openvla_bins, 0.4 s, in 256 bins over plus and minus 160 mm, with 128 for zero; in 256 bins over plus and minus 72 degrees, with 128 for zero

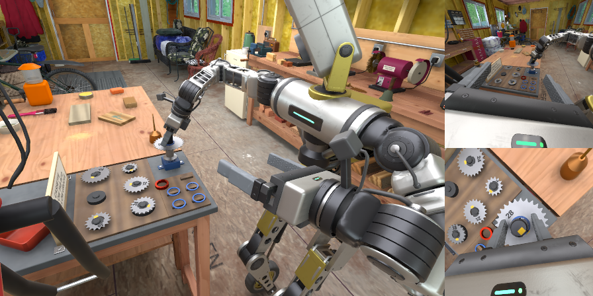R -204 -32 904, -47 72 50, 14 -50 85, 50. L 49 26 397, -65 -34 68, 74 -6 67, 110. Base. Camera 549, 2 -86 -51

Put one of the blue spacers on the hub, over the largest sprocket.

128 124 125 128 128 128 209 128 128 128 128 128 128 255 128 128 128
